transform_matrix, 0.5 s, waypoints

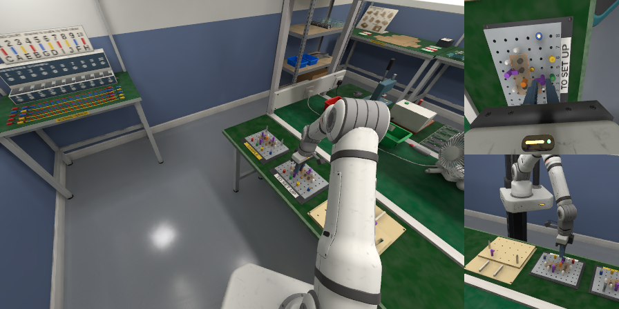R 667 50 830, -1 0 -100, -76 65 0, 16. Base. Camera 0 175 1551, 66 22 -72, 31 -95 0
matrix: -0.648 -0.762 -0.007 0.667 -0.762 0.648 -0.004 0.050 0.008 0.003 -1.000 0.830; gripper: 0.016
base: 0.000 0.000 0.000

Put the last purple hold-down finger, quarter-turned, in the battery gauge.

matrix: -0.655 -0.756 -0.008 0.578 -0.756 0.655 -0.004 -0.123 0.008 0.003 -1.000 0.832; gripper: 0.021
